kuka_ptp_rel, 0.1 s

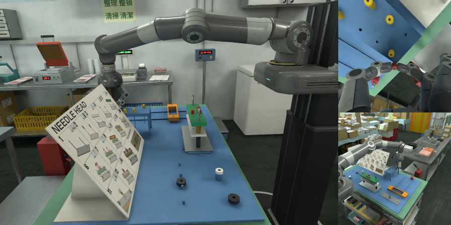R joints -9 78 -51 39 -101 -91 150, 818 -78 128, 0 0 -100, 81 58 0, 9, tips 0 -18 157, 30 118 163, 0 14 160, -30 116 164. Torso joints 884. Base. Camera 541 902 458, 1 -94 -35, -100 0 -3

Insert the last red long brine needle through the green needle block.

GRIP(0.0)
SET_index({index_x 0.0, index_y -2.2, index_z 1.7})
SET_ring({ring_x 0.0, ring_y -2.2, ring_z 1.1})
